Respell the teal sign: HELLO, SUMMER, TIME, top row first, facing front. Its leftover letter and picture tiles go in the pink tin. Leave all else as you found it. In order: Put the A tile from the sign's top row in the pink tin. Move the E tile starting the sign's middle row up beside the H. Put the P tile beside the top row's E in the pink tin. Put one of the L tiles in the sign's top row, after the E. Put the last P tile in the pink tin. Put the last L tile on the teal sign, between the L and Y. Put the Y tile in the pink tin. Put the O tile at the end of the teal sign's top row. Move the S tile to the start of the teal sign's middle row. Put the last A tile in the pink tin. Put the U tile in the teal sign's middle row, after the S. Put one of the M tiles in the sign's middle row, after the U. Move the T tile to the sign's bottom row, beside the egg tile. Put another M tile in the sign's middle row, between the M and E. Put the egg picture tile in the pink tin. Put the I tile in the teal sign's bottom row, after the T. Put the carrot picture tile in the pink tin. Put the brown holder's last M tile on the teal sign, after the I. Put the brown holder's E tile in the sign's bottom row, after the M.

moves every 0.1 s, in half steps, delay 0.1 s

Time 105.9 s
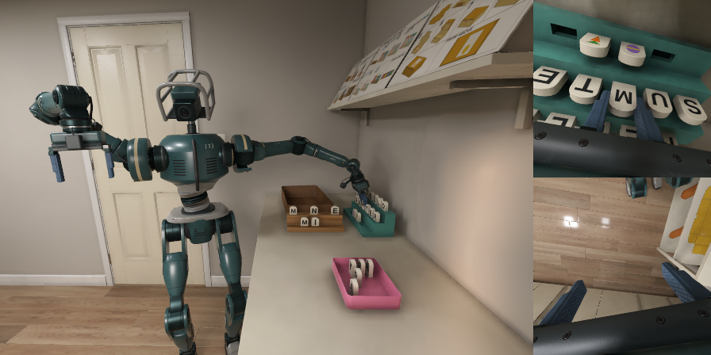C512 R375533416500600500595500532110e318482465 L629604552532595499504500600035e544527573

L500510500
L501506502
hold
hold
L500502500500500500510
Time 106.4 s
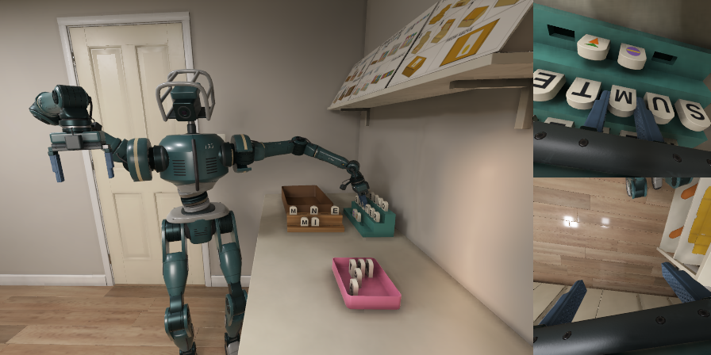C512 R375533416500600500595500532110e318482465 L629606552532595499504500600035e544528572

L500502500500500500506
hold
hold
hold
L497490499
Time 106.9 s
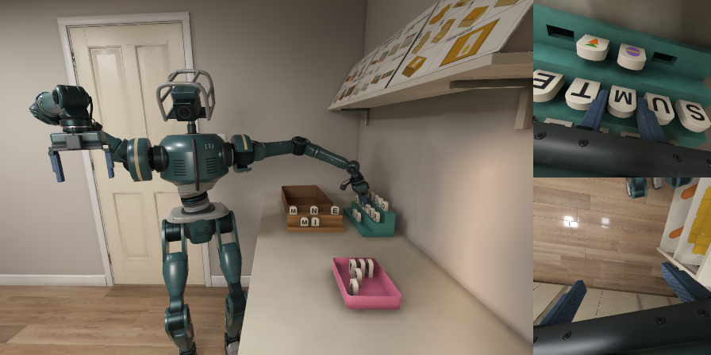C512 R375533416500600500595500532110e318482465 L629607552532595499504500600041e544528573

L493478499
L487464502
L484456499
L485460479
L488472454
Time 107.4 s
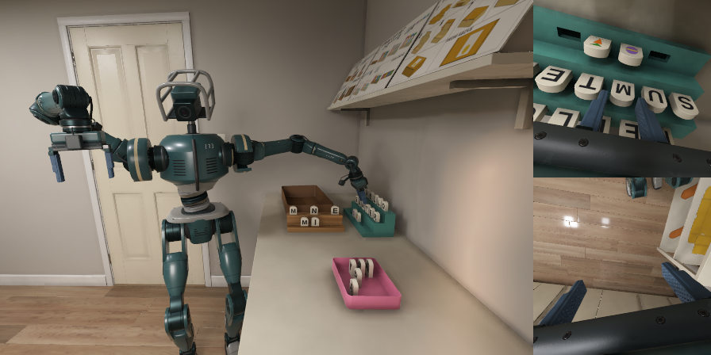C512 R375533416500600500595500532110e318482465 L627599551533595499504500600041e542525577

L496490442
L500506442498500501500
L502508463
L500504487
hold
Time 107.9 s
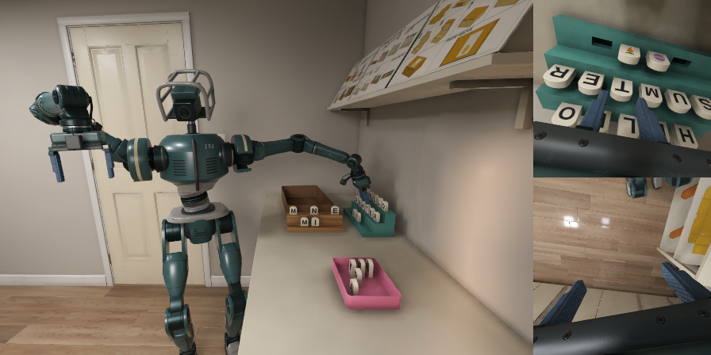C512 R375533416500600500595500532110e318482465 L625596539532595499504500600041e544525573

L500500500
L503502501
L507514501
L511528499
L512536501
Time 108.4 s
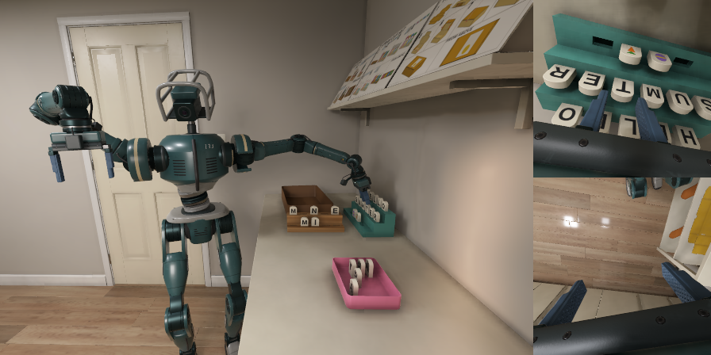C512 R375533416500600500595500532110e318482465 L626598539532595498504500600041e544525572

L512536501
L509526500502500499500
L506516499
L503508501
hold
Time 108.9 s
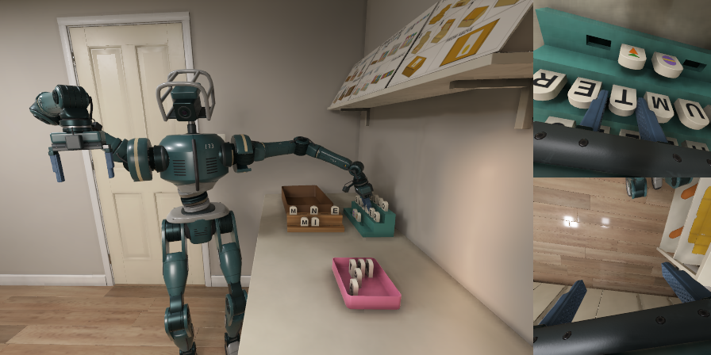C512 R375533416500600500595500532110e318482465 L629606538533595499504500600041e547528568

hold
L500500500500500500484
hold
hold
hold
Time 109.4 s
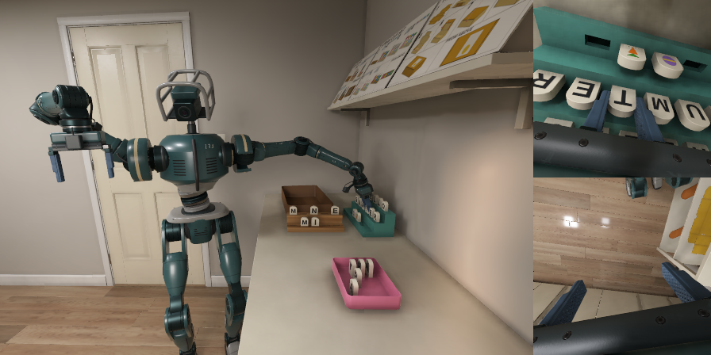C512 R375533416500600500595500532110e318482465 L629606539533595499504500600035e547528568

hold
L500492500
L500480500
L500466500e495498512
L498456501e493502517
L479458502e484492530
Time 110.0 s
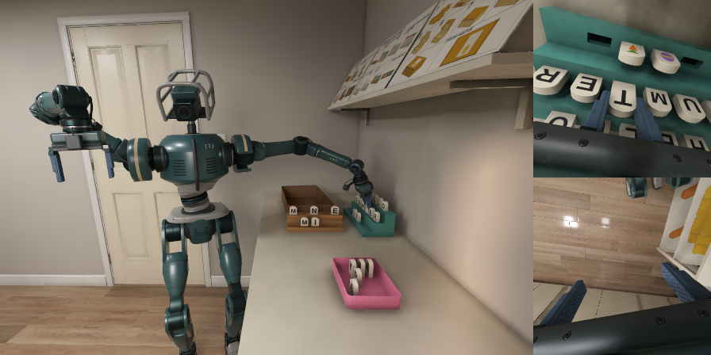C512 R375533416500600500595500532110e318482465 L629602539533595499504499600035e546527569

L455466504e474476542
L451474527e465476551
L455482554
L470496580
L484510593
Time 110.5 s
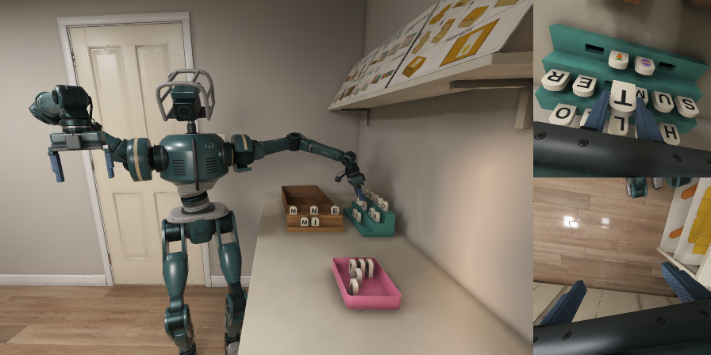C512 R375533416500600500595500532110e318482465 L619593545533594499504499600035e538522582

L495530588
L502548571
L507562541e507524496
L509568513e516530487
L504552500
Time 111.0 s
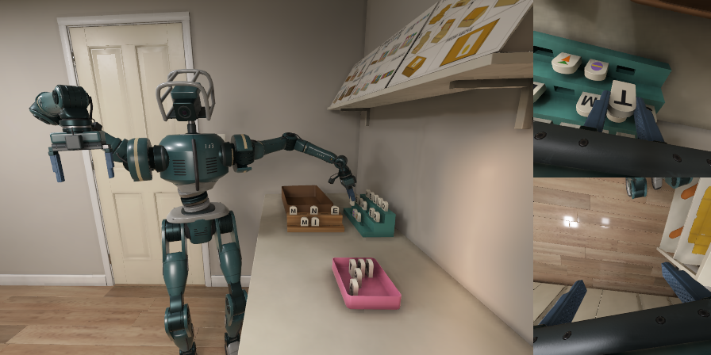C512 R375533416500600500595500532110e318483465 L617603565532595499504500600035e534524587

L500532500
L498516501
hold
hold
hold
L500502500
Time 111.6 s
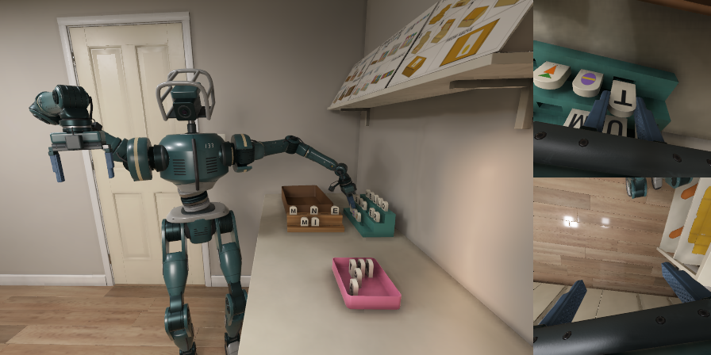C512 R375533416500600500595500532110e318482465 L618612565532595499504500600035e536527585

L497506499
L499508498
L500508500
L500510500
L500510500
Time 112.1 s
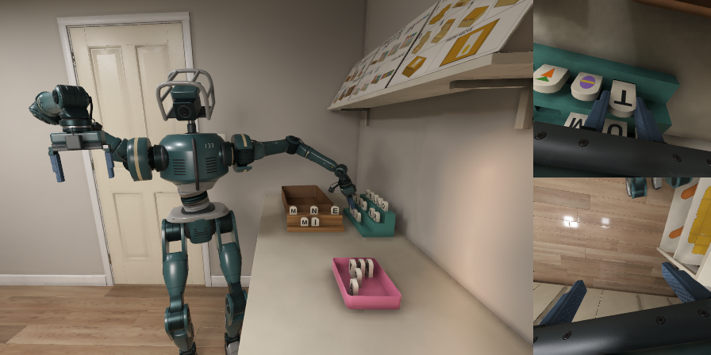C512 R375533416500600500595500532110e318482465 L618614565532595499504500600035e536527584

L500510500
L500510500
L500510500
L500508500
L500504500
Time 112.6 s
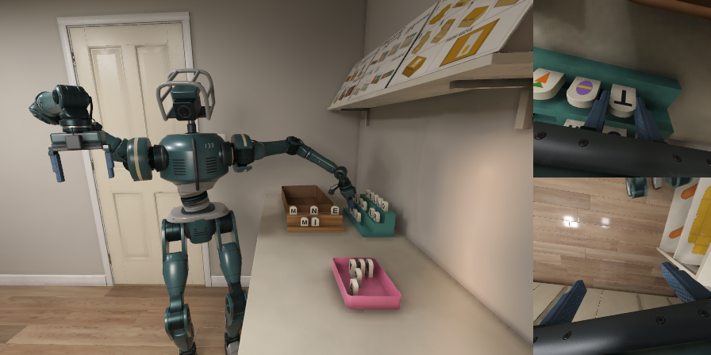C512 R375533416500600500595500532110e318482465 L618617565532595499504500600035e537528583

L500502500
hold
hold
L500500500500500500510
L500500500500500500506
hold
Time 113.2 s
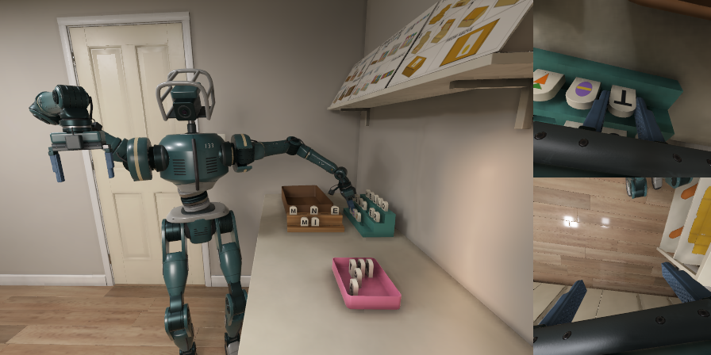C512 R375533416500600500595500532110e318482465 L618617565532595499504500600041e537528583

hold
hold
L496490500
L491478500
L487466500
L482456500500498500500
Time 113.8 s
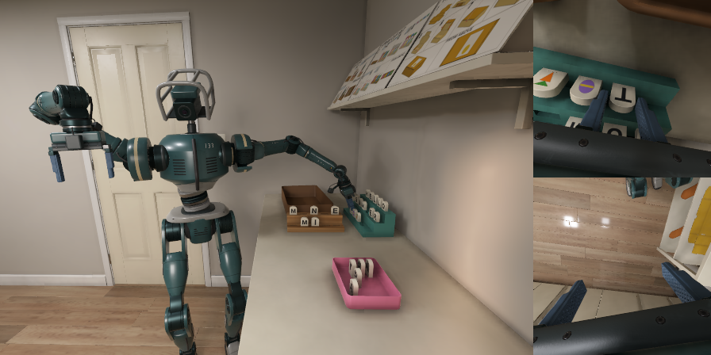C512 R375533416500600500595500532110e318482465 L616614565532595499504500600041e536527585

L470448490500490500500
L456446475502480499500e472462521
L443450461503466496500e474460515
L431456452503454496500e481460507
L420462444503446496500e492464497
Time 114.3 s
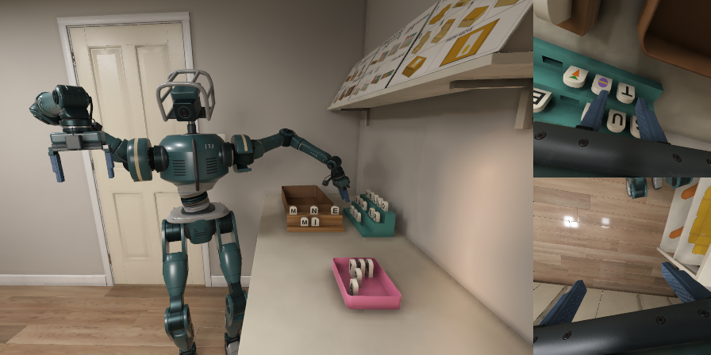C512 R375533416500600500595500532110e318482465 L605599559534594507483498599041e529517590

L415470437504440496500e504476489
L408478432504436496500e517492480
L404488429504436496500e530506474
L402500433504436496500e540518464
L403510435505436497500e549530455
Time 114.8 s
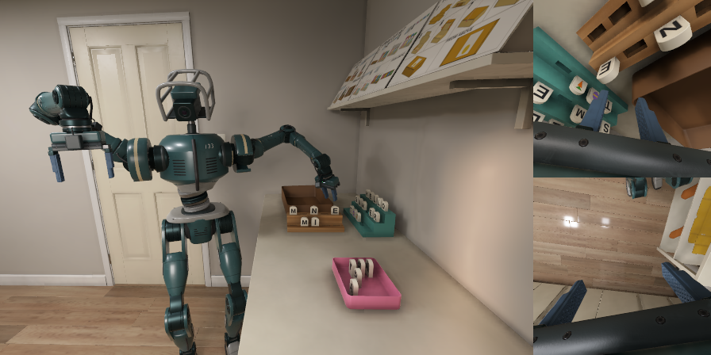C512 R375533416500600500595500532110e318482465 L580592541528591530432497573041e531512587

L404524438505436497500
L407534444504438496500
L416542452504442496500
L425548461504448498500
L439546472504458498500
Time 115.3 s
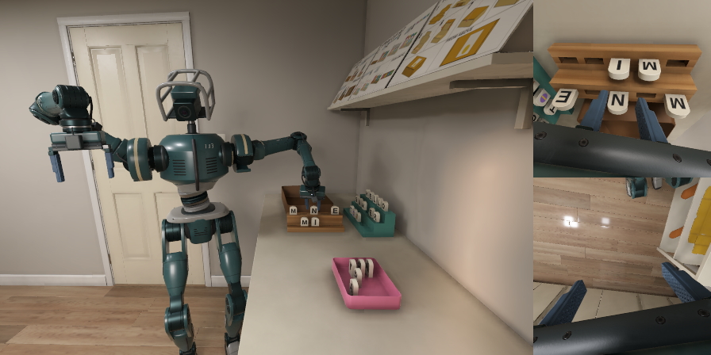C512 R375533416500600500595500532110e318482465 L555601527511589545403499525041e544522572

L453538481503470496500
L473522491500484500500
L492506497498494501500
L500500500
L500500500500500500500
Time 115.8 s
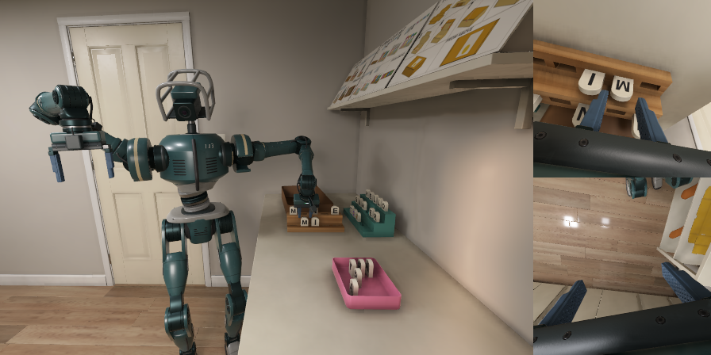C512 R375533416500600500595500532110e318482465 L546607523503588547400500505041e548527565

L500502500
L501514506
L503528514
L503536519
L502534517
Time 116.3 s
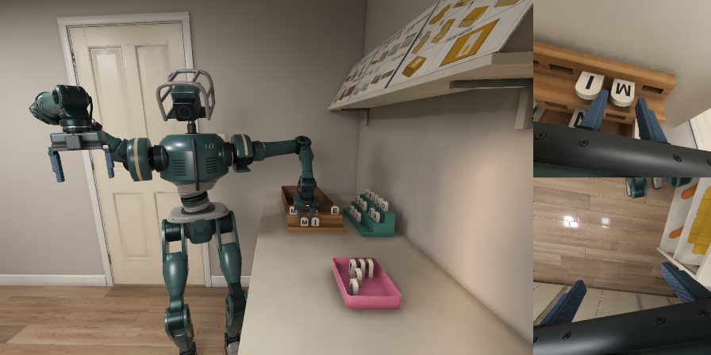C512 R375533416500600500595500532110e318482465 L547611525503588548400500505041e548527565

L500524513
L500514509
L500508504
L501504502499500498484
hold
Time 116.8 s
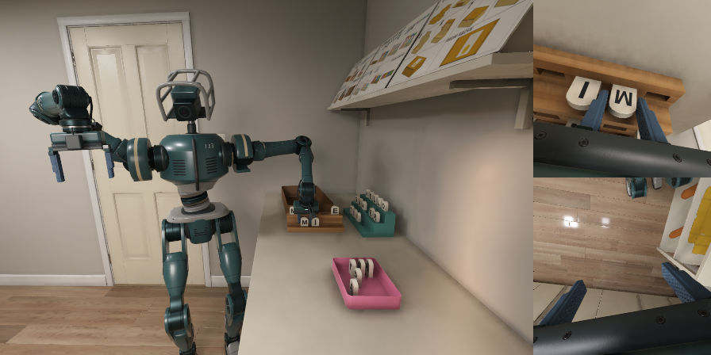C512 R375533416500600500595500532110e318482465 L547616528503588547400500506041e548527564

hold
hold
hold
L500490500
L500480500
L500468500
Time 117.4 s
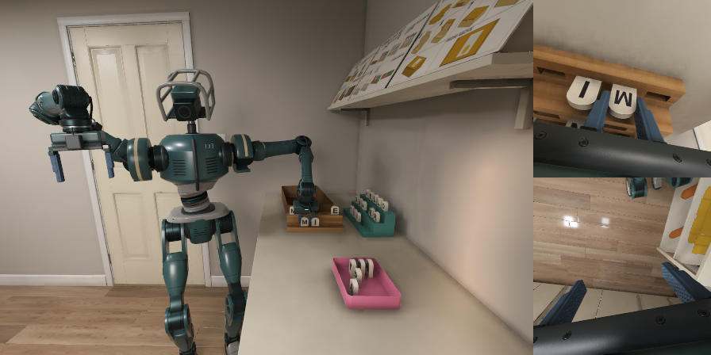C512 R375533416500600500595500532110e318482465 L547616528503588547400501506035e548526565

L501454497
L503436487501508502500
L510422479501518502500e492500515
L532424479500530500500
L555432486500540500500
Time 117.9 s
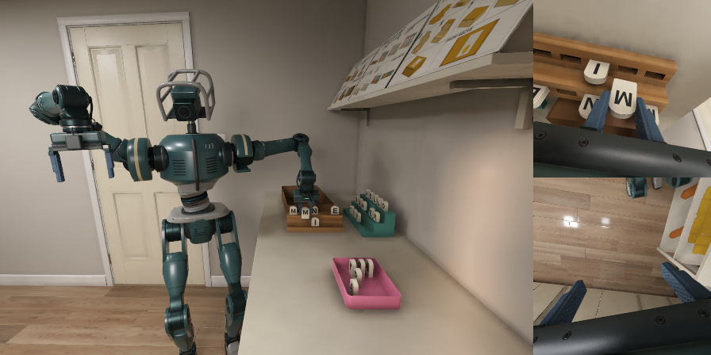C512 R375533416500600500595500532110e318482465 L548601526506588547401500512035e546524569

L574446497502546499500
L589460507500552500500
L600472517500554500500
L608484524500554500500
L613496529499556498500e477484529
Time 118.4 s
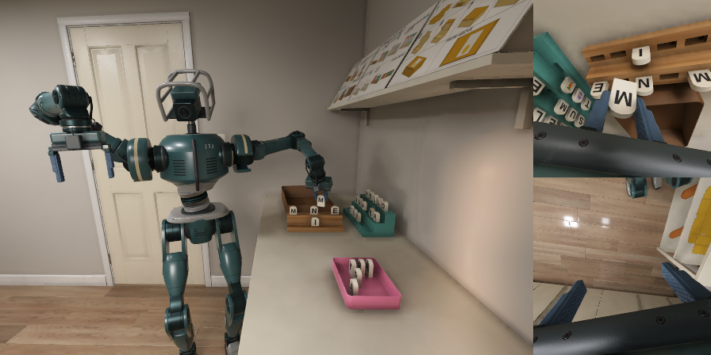C512 R375533416500600500595500532110e318482465 L569587526525588540416500554035e542520575

L614504532499556498500e480488523
L615510534499556498500e483490520
L613516533500556500500e490496512
L609522531500554500500e497502504
L603526527499554498500e504510498
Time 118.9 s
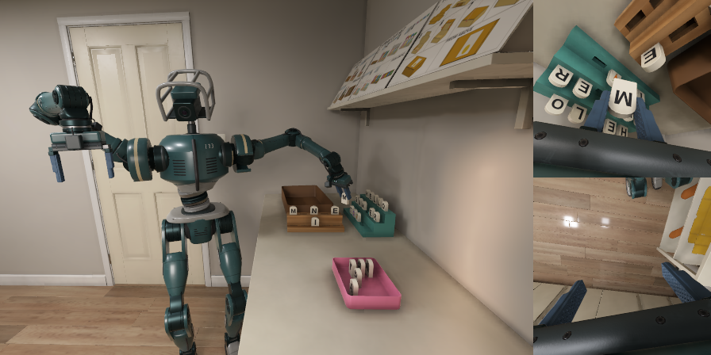C512 R375533416500600500595500532110e318482465 L600588534541588522455499589035e538517580

L593530521499552498500
L583532514499546498500
L566532507499536498500
L550532502500526500500
L528530497500514500500
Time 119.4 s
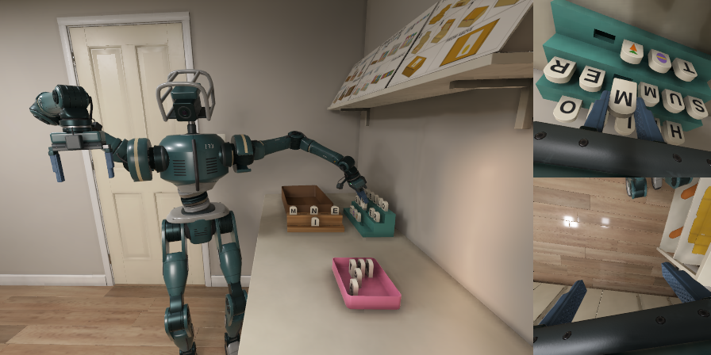C512 R375533416500600500595500532110e318483465 L625596539547588501497500600035e541521577

L510526497
L500516500
hold
hold
hold
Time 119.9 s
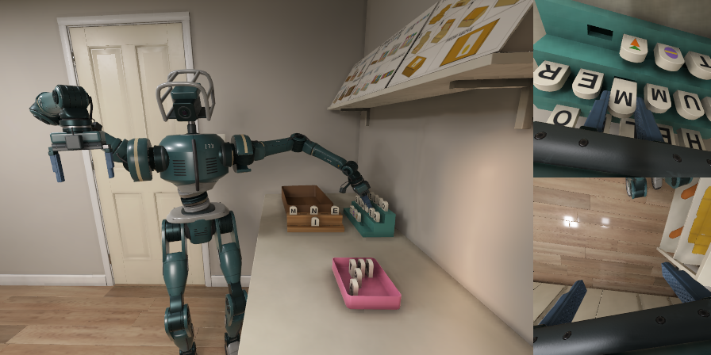C512 R375533416500600500595500532110e318482465 L628602539547588499504500600035e543524574

hold
L502500499
L503504501
L502508499
L500510500
L500510500
L500510500
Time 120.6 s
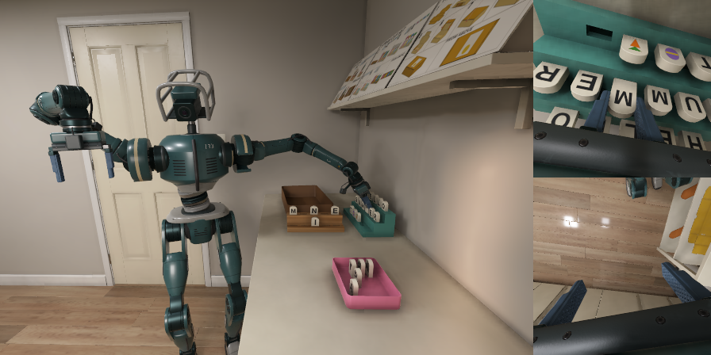C512 R375533416500600500595500532110e318482465 L629603539547588499503500600035e544524573

L500510500
L500510500
L500510500
L500508500
hold
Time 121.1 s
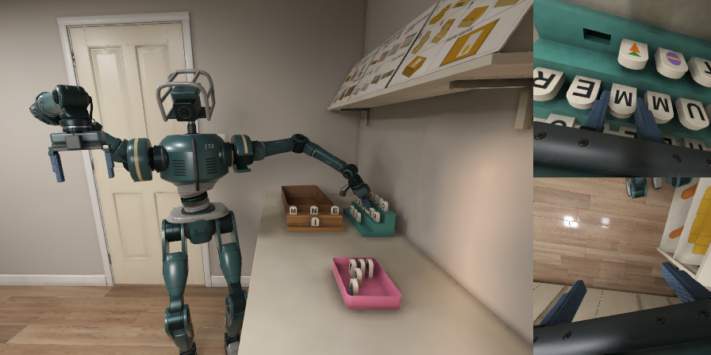C512 R375533416500600500595500532110e318482465 L629606539547588499504500600035e545525572

hold
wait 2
L500502500500500500510
L500502500500500500506
hold
hold
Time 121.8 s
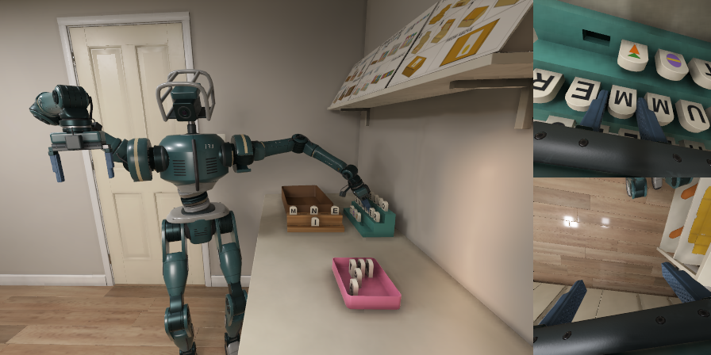C512 R375533416500600500595500532110e318483465 L629606539547588498504500600041e545525572

L497494499
L493484499
L487474500
L480462501
L472462507499500503500e478486531
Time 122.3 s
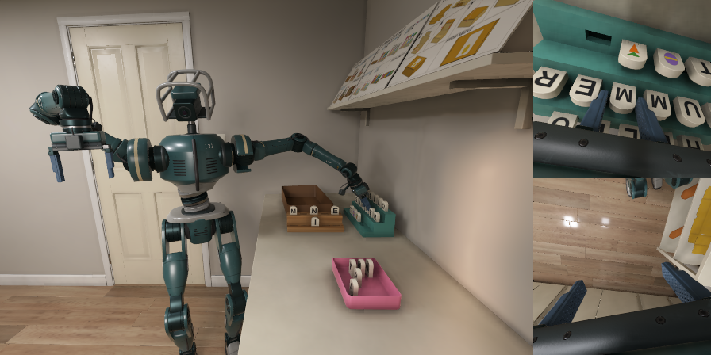C512 R375533416500600500595500532110e318482465 L627603539547588499503500600041e543523574

L462476521499500507500e473486536
L457498535501500511500e475486530
L461522542501500515500
L469538545500500518500
L478542542499500516500
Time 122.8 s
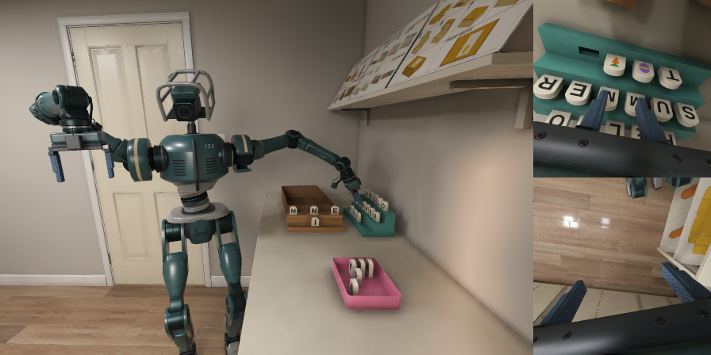C512 R375533416500600500595500532110e318483465 L617600546540592499503500600041e537519582

L488536530500500509500
L496518513
hold
hold
L504516498501500502500
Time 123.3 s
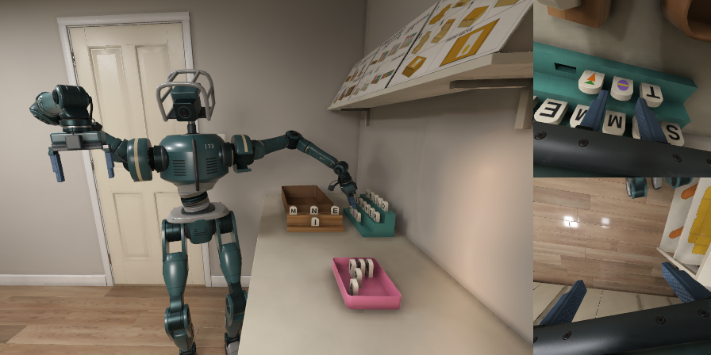C512 R375533416500600500595500532110e318482465 L614607552533594499504500600041e537520582

L510532497
L514538497
L513536500
L509526500
L504514500
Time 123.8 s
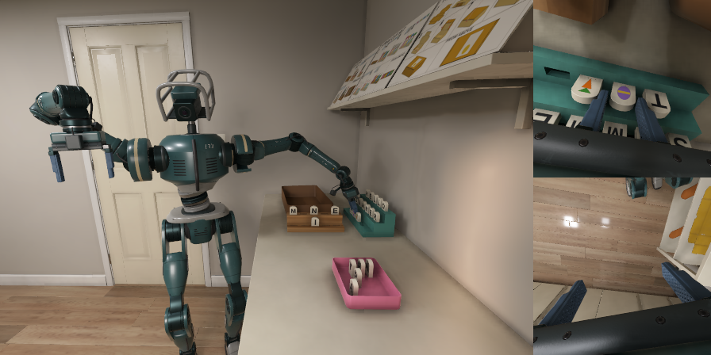C512 R375533416500600500595500532110e318482465 L617615552532595499503500600041e541524578

L503506501
L501502502500500500484
hold
hold
hold
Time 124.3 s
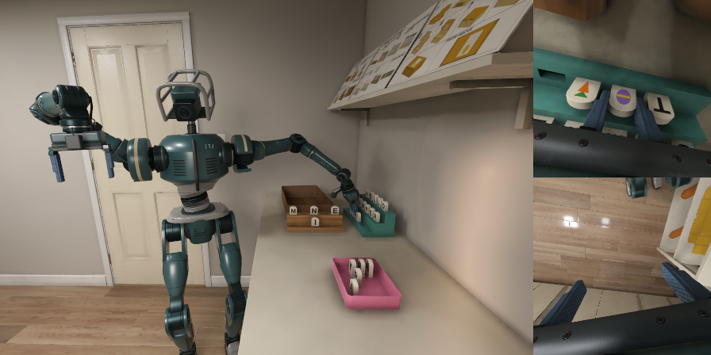C512 R375533416500600500595500532110e318482465 L618617552532595499504500600035e542524577

hold
L500492500
L500480500
L500464500
L497454499e486494521
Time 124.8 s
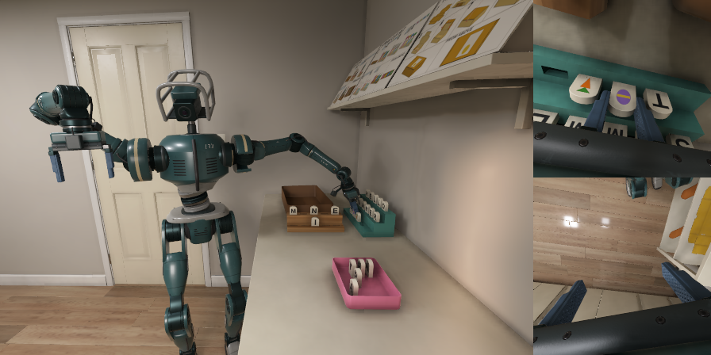C512 R375533416500600500595500532110e318482465 L617614552532595499504500600035e541524578

L487444502
L475438499
L463442480
L459450453
L455460424
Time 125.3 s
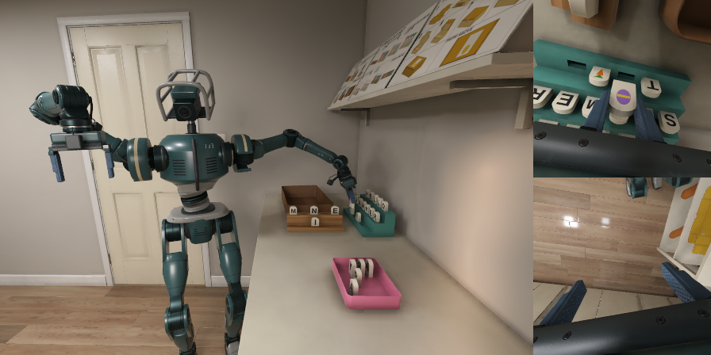C512 R375533416500600500595500532110e318482465 L611598549533594499504500600035e535518585

L452470403
L452482390e519504479
L453490383e530518470
L455496379498500501500
L457500378
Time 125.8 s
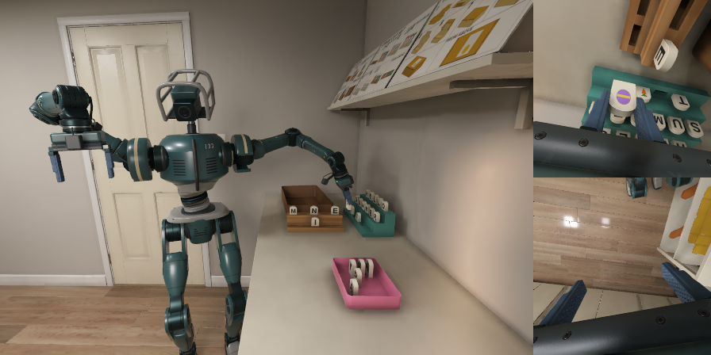C512 R375533416500600500595500532110e318482465 L598591521533594499504500600035e538517581

L457504378
L459508377
L461510377
L461510377
L461512377
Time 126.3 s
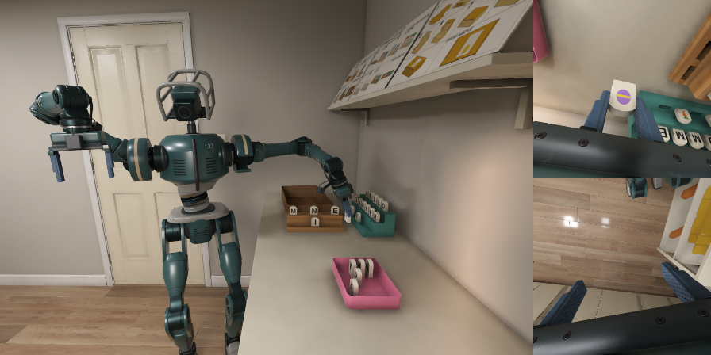C512 R375533416500600500595500532110e318482465 L586593487533595499504500600035e550528562

L463514377
L465514377500502500500e511548387
L465514377
L463514377
L464518379
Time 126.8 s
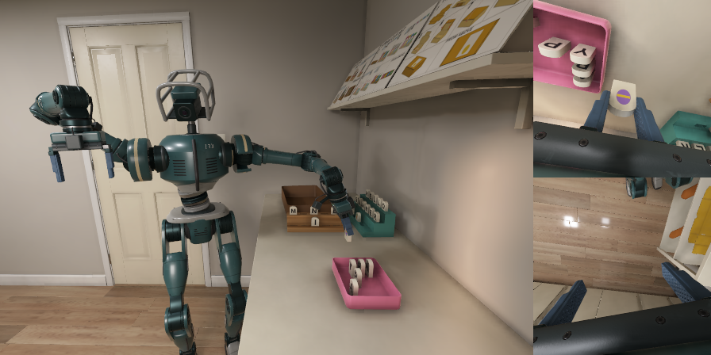C512 R375533416500600500595500532110e318482465 L575596452532595499504500600035e554543531

L469518384
L473518393
L479516412
L486514436
L494508465
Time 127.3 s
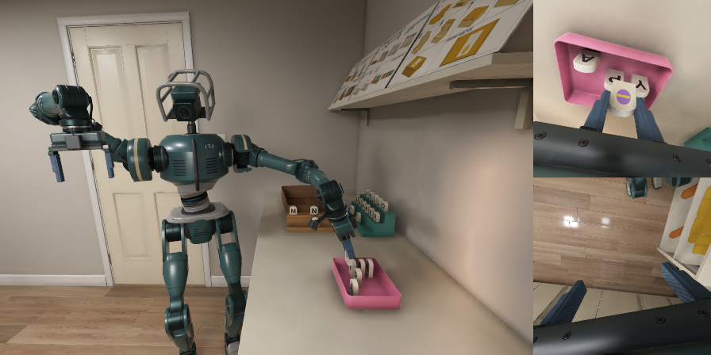C512 R375533416500600500595500532110e318482465 L567601424532595499504500600035e544549501

hold
hold
hold
L503514501
L505530502
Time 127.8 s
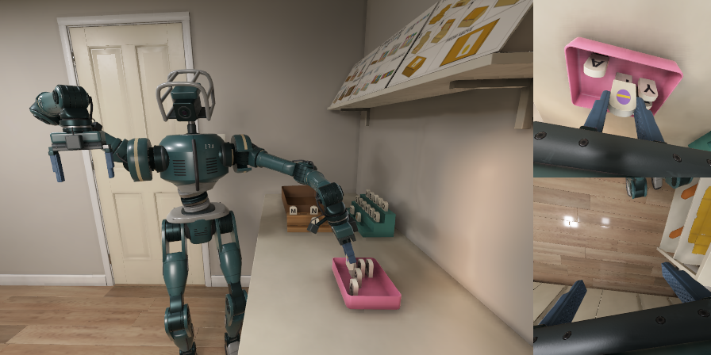C512 R375533416500600500595500532110e318482465 L567602421533594498504500600035e542549496

L504548503
L501558502
L500552500
L500540500
L500526500
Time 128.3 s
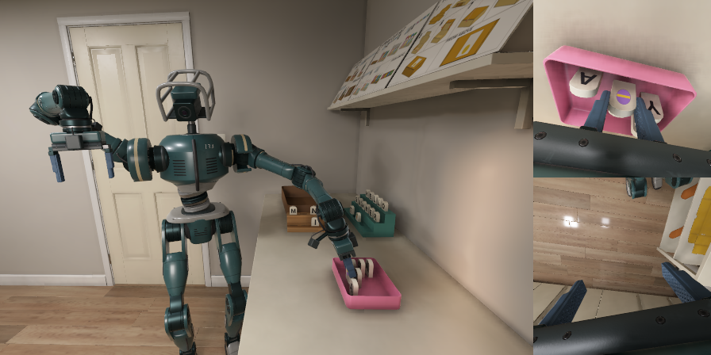C512 R375533416500600500595500532110e318482465 L568615421533595499504500600035e540554496

L498516501
hold
hold
hold
L500502500500500500510
L500502500500500500506
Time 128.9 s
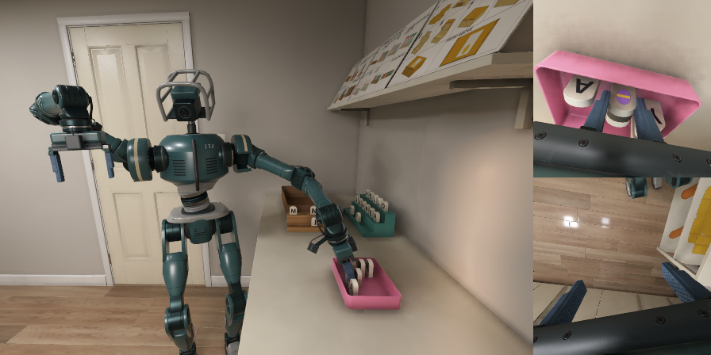C512 R375533416500600500595500532110e318482465 L568618421533594498504500600035e540555496

hold
hold
L498492501
L496482500
L490470498
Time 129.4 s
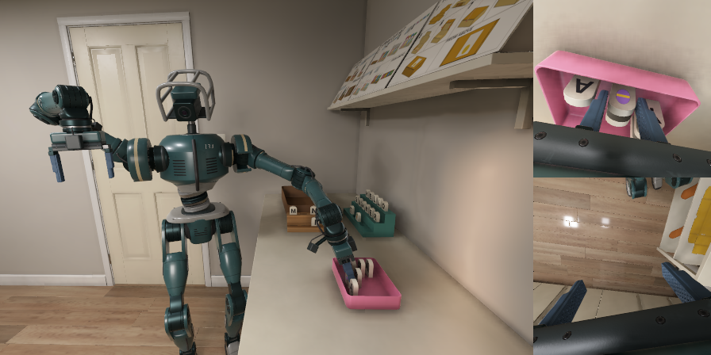C512 R375533416500600500595500532110e318482465 L567617422533594499504500600041e540555496

L486458498
L484454513501494502500
L484456535501486502500
L487464558500476500500
L490474579500464500500
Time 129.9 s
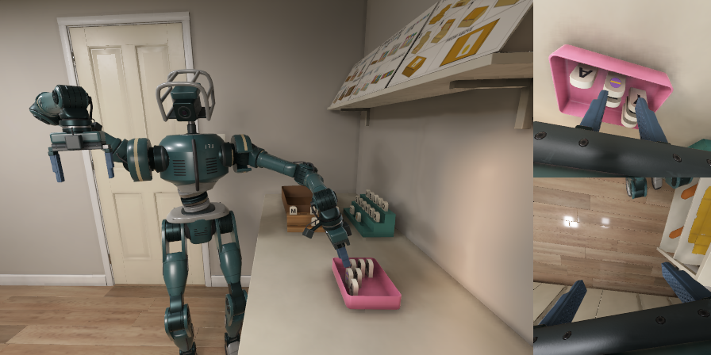C512 R375533416500600500595500532110e318482465 L563606427532595501497500600041e543551500

L490484597500454500500
L492488609503448501500
L494494622503446501500
L493498629501444502500
L494502632501444502500
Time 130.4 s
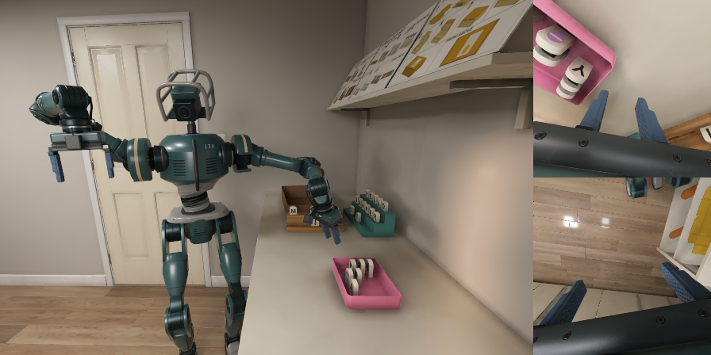C512 R375533416500600500595500532110e318482465 L561602456529595515453501588041e551549519

L495504634503444501500
L494508632503444501500
L496510631501444502500
L495510630501444502500
L495510625502444499500
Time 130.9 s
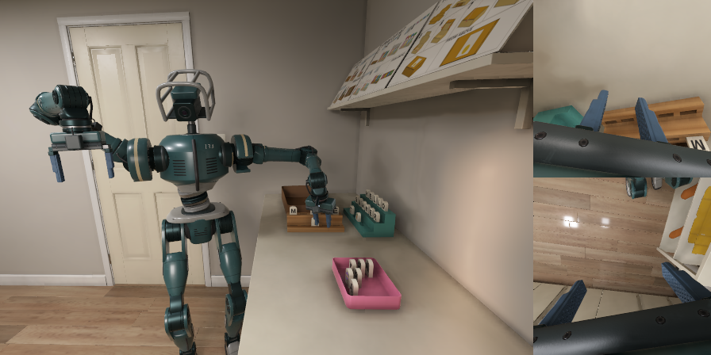C512 R375533416500600500595500532110e318482465 L560603492517595527415500553041e553538548

L496510614502448499500
L496508600501452502500
L497508584501460502500
L499508565500470500500
L499504543500482500500
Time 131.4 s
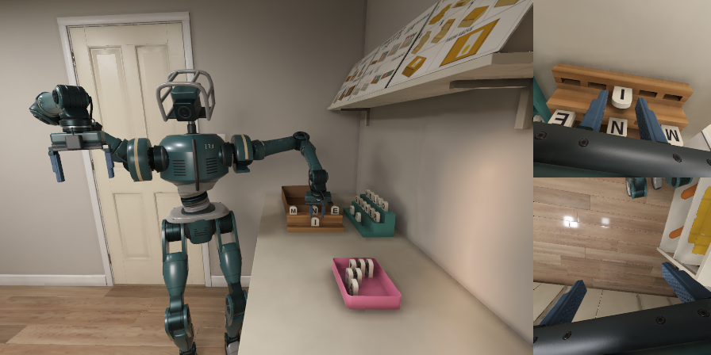C512 R375533416500600500595500532110e318482465 L560606520504594533401500511041e547521567

L501500520
L500500504
hold
hold
L501518506
L501534511502500499500
